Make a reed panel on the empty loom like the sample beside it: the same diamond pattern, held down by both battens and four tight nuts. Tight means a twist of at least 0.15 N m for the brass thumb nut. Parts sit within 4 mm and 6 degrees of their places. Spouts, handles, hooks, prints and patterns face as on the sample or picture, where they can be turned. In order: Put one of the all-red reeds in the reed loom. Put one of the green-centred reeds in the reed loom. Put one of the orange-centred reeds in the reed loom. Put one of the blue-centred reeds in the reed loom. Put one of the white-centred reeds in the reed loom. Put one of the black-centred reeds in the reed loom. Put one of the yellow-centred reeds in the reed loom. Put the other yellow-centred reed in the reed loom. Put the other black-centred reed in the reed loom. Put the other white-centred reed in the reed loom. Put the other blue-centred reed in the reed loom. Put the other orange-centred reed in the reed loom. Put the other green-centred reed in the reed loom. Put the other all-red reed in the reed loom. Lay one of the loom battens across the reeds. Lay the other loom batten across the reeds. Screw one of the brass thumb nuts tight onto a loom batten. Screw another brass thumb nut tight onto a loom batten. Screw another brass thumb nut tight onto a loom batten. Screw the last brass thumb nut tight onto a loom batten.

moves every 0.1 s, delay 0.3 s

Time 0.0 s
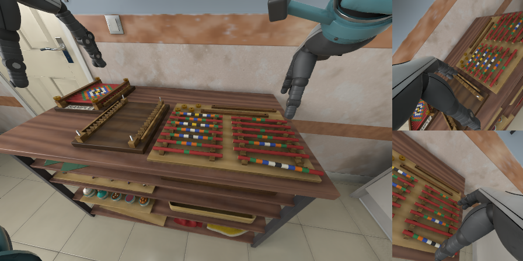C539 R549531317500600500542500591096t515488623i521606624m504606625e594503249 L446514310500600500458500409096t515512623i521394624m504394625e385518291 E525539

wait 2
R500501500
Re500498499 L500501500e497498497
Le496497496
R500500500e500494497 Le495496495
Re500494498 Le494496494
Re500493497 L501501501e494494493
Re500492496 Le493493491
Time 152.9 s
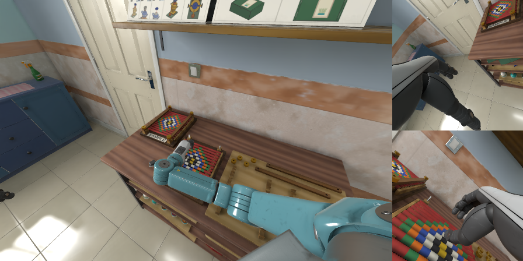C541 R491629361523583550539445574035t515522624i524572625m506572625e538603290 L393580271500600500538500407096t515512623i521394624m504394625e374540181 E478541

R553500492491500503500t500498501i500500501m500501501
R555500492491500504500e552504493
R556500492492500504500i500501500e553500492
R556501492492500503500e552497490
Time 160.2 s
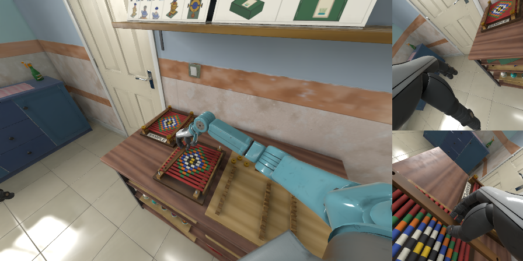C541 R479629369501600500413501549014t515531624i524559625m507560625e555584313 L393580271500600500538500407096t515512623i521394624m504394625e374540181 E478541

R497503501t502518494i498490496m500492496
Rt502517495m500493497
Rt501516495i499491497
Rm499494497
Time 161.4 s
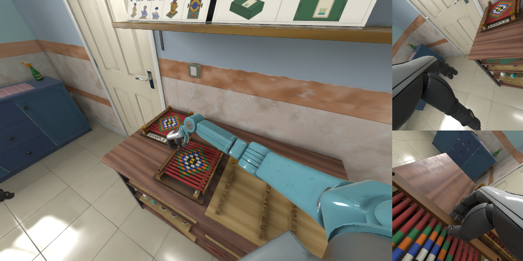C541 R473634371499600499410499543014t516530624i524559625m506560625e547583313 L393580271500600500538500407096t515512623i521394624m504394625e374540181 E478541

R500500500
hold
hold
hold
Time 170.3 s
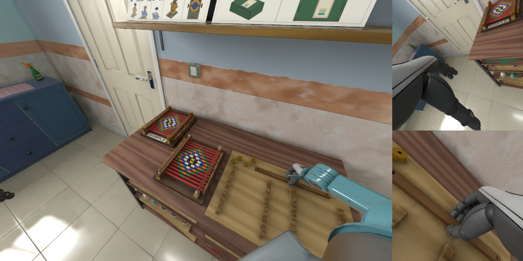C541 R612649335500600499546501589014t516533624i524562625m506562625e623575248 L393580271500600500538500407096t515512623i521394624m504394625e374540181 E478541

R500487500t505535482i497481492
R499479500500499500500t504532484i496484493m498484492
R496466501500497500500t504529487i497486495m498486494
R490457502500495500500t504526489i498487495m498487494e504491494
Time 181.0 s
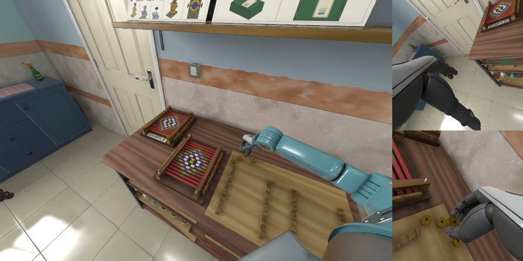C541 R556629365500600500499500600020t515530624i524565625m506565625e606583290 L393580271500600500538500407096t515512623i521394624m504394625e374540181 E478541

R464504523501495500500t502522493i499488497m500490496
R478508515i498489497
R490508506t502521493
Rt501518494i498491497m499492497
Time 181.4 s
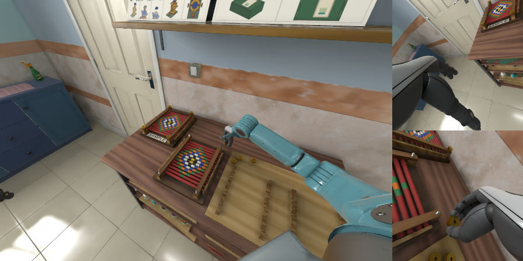C541 R537628378501600499490501600020t515530624i524564625m506565625e588588301 L393580271500600500538500407096t515512623i521394624m504394625e374540181 E478541

R500501500500500501500t501515495i498492497m499493497
Rt501514496i499492498m500494498
Ri499493498
Rt501516495i499491497m500493497
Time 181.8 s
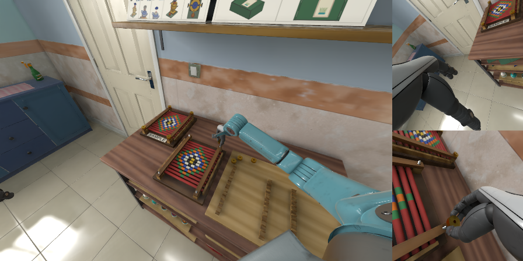C541 R533630380501600500489500599020t515530624i524565625m506565625e585589302 L393580271500600500538500407096t515512623i521394624m504394625e374540181 E478541

R500503499
R500505499t501515496i498492498
R500506499t501517495i498491498m500492497
R501506499t501518494
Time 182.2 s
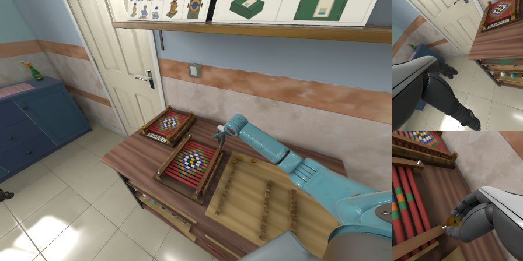C541 R533630380500600500489500599020t515529624i524564625m506565625e585589302 L393580271500600500538500407096t515512623i521394624m504394625e374540181 E478541

R501506499
R500505499
R500504500t501516495i499491497m500493497
R500504500
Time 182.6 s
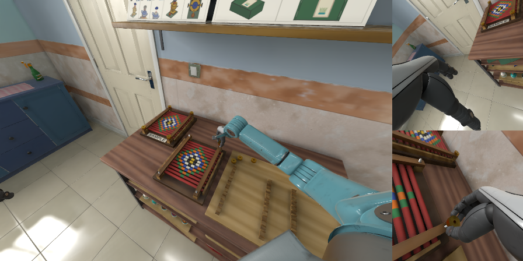C541 R533633380500600500489500599020t515529624i524565625m506565625e585590301 L393580271500600500538500407096t515512623i521394624m504394625e374540181 E478541

R500504500t501515496m500493498
R500504500i499492498
R500504500
R500503500
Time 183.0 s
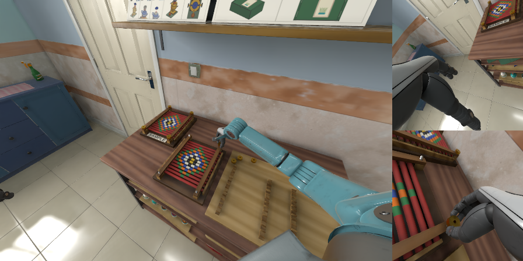C541 R533635380500600500489500599020t515529624i524565625m506565625e585590301 L393580271500600500538500407096t515512623i521394624m504394625e374540181 E478541

hold
Rt501513496i498493498m500494497
Rt501512497m500494498
Rt500511497i499494498m500495498
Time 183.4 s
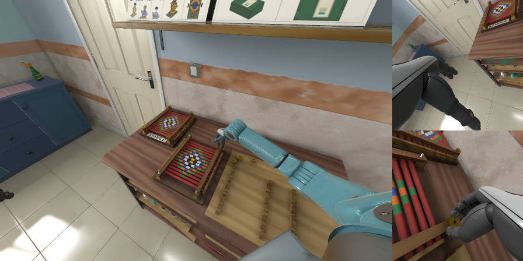C541 R533636380500600500489500599020t515529624i524565625m506565625e584591301 L393580271500600500538500407096t515512623i521394624m504394625e374540181 E478541

R500500499500505501500t501512497
R499501499500525501500m500494498
R498501500499546500500e462511505
R498501500499557499500t502514496i498492498m499493497
R498501500499558499500
R498501501500558500500
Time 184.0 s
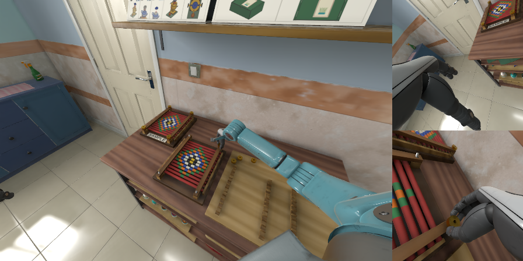C541 R533636380499600500512500599021t514529624i524565625m507566625e577593301 L393580271500600500538500407096t515512623i521394624m504394625e374540181 E478541

R499501500500553499500t502515496m500492498
R498500500500533499500t503517495i499492498
R498501499500513499500
R499501499t503515495
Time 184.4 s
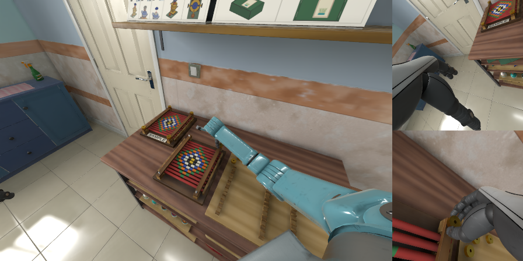C541 R533637380498600500581501559020t514529624i524564625m506565625e553592307 L393580271500600500538500407096t515512623i521394624m504394625e374540181 E478541

R499501500t503513496m500492497
Rt502512496m500493497
R500500500500500500500t502511497i498493498
hold
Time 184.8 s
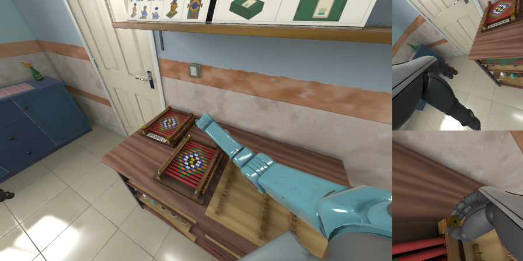C541 R533636380500600500591500541020t515530624i524565626m506566625e550590308 L393580271500600500538500407096t515512623i521394624m504394625e374540181 E478541

hold
hold
hold
R500500500
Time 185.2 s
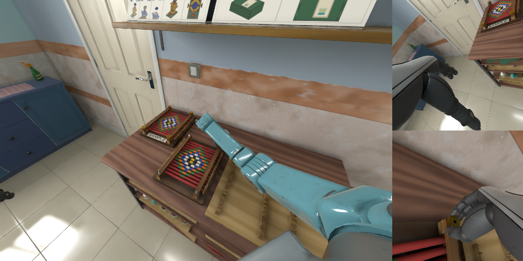C541 R533636380500600500591500541021t515529624i524565626m506565625e550591308 L393580271500600500538500407096t515512623i521394624m504394625e374540181 E478541

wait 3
R499500500t501508498i499495499m500496499
R499501500499499500500t500502500i500499500m500499500
Rt500499500i500501500m500501500
R499500498t500498500i500501500m500501500
R499500489t500498500i500502500m500502500
R499499479500501500500t500497500i500502500m500502500
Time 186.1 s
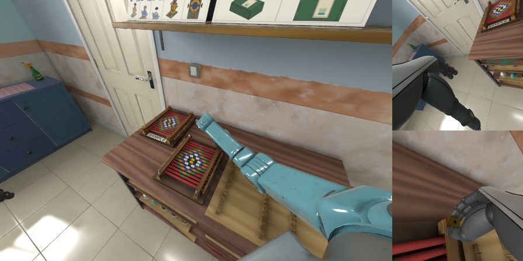C541 R533636380500600500591500542022t515529624i524566626m506566625e550590308 L393580271500600500538500407096t515512623i521394624m504394625e374540181 E478541

R495500477t500496500i499501499m500503499
R489500482t500497500
R484500490i499495499m500501500
R481500497i499494499
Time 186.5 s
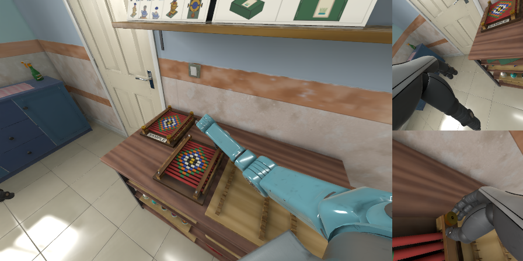C541 R533636375500600500591500542030t515526624i525574627m506569625e552594304 L393580271500600500538500407096t515512623i521394624m504394625e374540181 E478541

R476499507i500493499
R474499516i501495499
R485500524
R499500528t500499500i501502500
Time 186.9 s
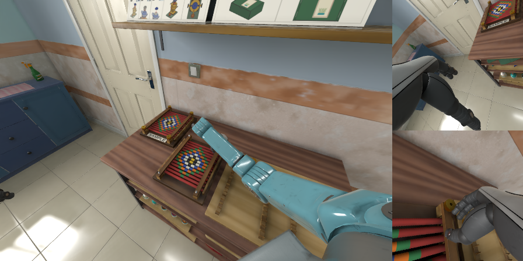C541 R527636371500600499591500541031t515524624i522571625m506570625e547594304 L393580271500600500538500407096t515512623i521394624m504394625e374540181 E478541

R509501524m501502500
R513502517m501505501
R516502508
R519501502m500507502
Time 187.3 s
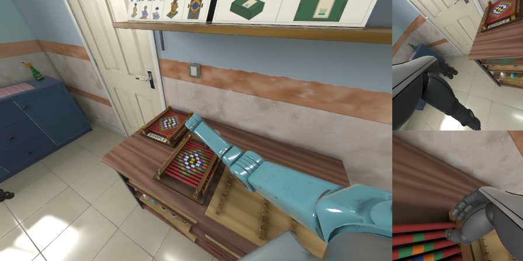C541 R522636381500600499591500541029t515524624i523569625m506566624e540585310 L393580271500600500538500407096t515512623i521394624m504394625e374540181 E478541

R521502493
R521503485m499504501
R514502487
Rm499499500
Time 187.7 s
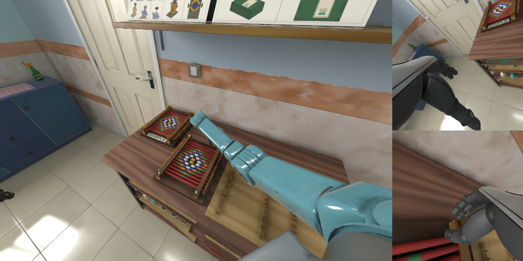C541 R528636384500600500591500542032t515523624i524570625m507571625e545587310 L393580271500600500538500407096t515512623i521394624m504394625e374540181 E478541

Rm500497499
R500500500
hold
hold
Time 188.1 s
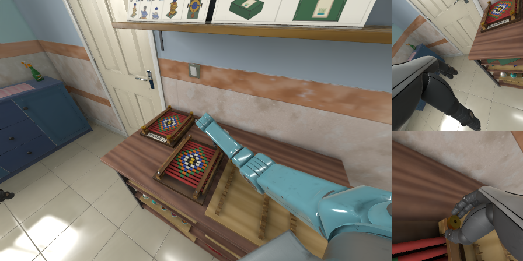C541 R532637380500600500591500542033t515523624i524570625m506573626e549590308 L393580271500600500538500407096t515512623i521394624m504394625e374540181 E478541

R501500500500479500500e524509493
R501500500500458500500
R502500498500447500500
R501499498500446501500
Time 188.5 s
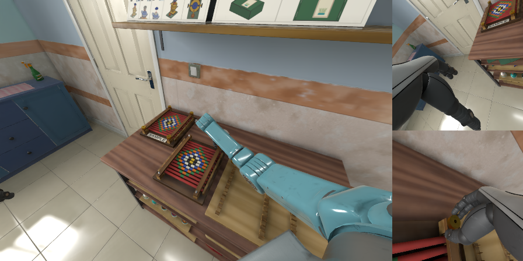C541 R532637380500600500590500544032t515523624i524570625m506571625e552592307 L393580271500600500538500407096t515512623i521394624m504394625e374540181 E478541

R501500498500446501500e555496489
R501500499500446501500
R501500499500446501500
R501499500500447501500
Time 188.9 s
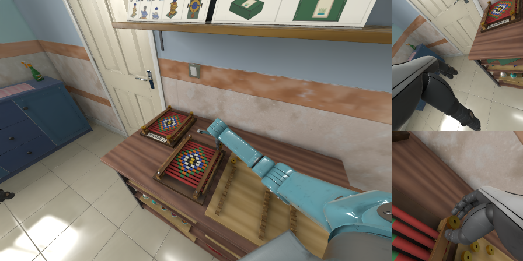C541 R533637380500600499537500593032t515523624i524570625m506571625e574595301 L393580271500600500538500407096t515512623i521394624m504394625e374540181 E478541

R501499501500449501500
R501499501500451501500
R501499502500452501500
R502499502500453501500
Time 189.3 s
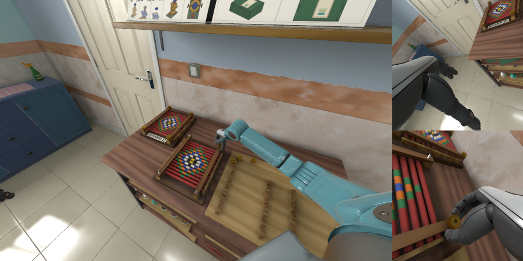C541 R533637379501600499462501593032t515523624i524570625m506571625e589587301 L393580271500600500538500407096t515512623i521394624m504394625e374540181 E478541

R504498508500464502500
R510498517500481501500
R517498517
R523499508
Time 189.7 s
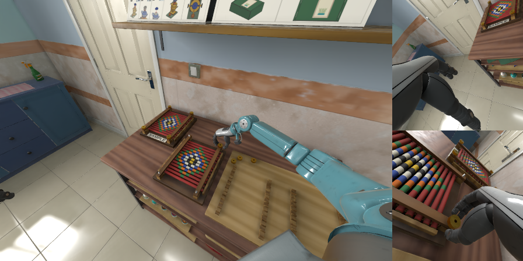C541 R534637380500600499413501550032t515523624i524570625m506571625e586581308 L393580271500600500538500407096t515512623i521394624m504394625e374540181 E478541

R521500497
R515501489
R510501481e526501485
R507500473500500500500
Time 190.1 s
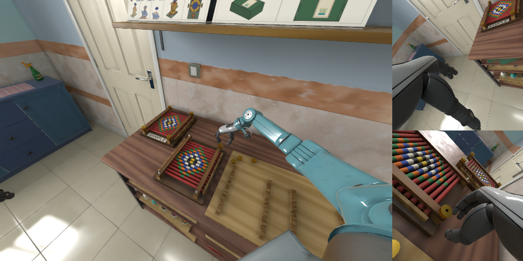C541 R541636385500600499409500541033t515523624i524571625m506571625e585579310 L393580271500600500538500407096t515512623i521394624m504394625e374540181 E478541

R497501470i501501501
R484500476
R477500485
R477502494m500503502
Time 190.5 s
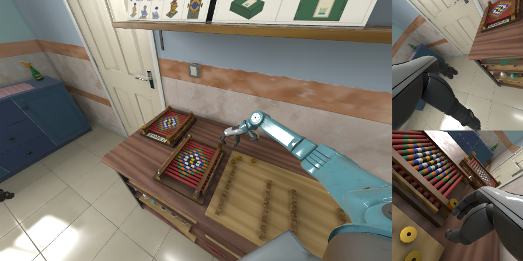C541 R545636376500600500409500541032t515523624i524570625m506571625e596579303 L393580271500600500538500407096t515512623i521394624m504394625e374540181 E478541

R481502503m501505502
R485502510m501507503
R490501517m500507502
R495500525m500506502
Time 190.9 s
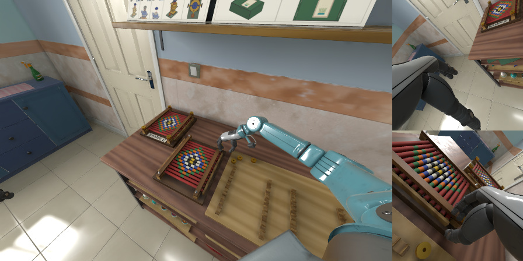C541 R537636371500600500409500541030t515523624i524571626m506566624e595581303 L393580271500600500538500407096t515512623i521394624m504394625e374540181 E478541

R504500527m499503501
R513500524m499500500
R518500516m500497499
R519500507i499498499
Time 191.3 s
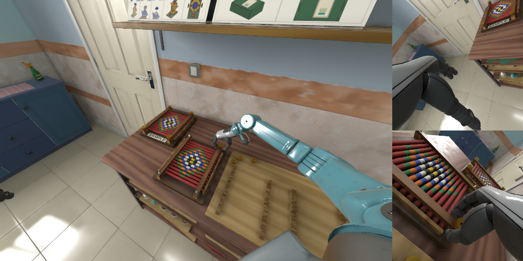C541 R534636378500600499409500541034t515523624i524571626m507574626e586580308 L393580271500600500538500407096t515512623i521394624m504394625e374540181 E478541

R518500499i499496499m500497499
R517501492i499494498
R514501483i500493499
R509501473i500494499
